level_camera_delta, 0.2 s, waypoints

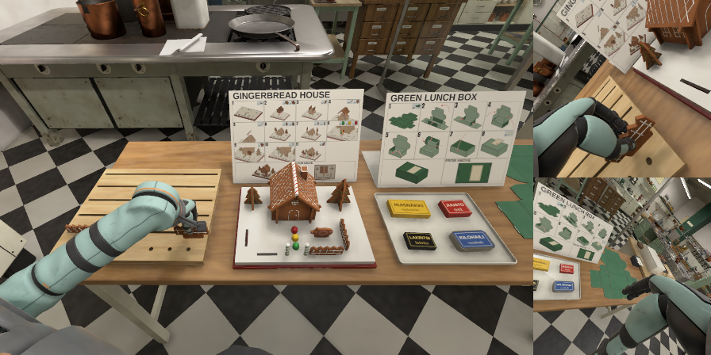R 501 210 134, 0 100 -1, 73 1 68, 81, tips 13 -10 103, 18 89 104, 3 90 105. L -194 537 355, -3 99 -11, 0 -11 -99, 2, tips 13 -32 104, 18 -45 105, 3 -46 106. Base. Camera 1486, -1 71 70, 100 1 0

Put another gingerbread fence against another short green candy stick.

R500500500t500500500 L549496492500500500498t501490496i499507497m500503498 B500500500
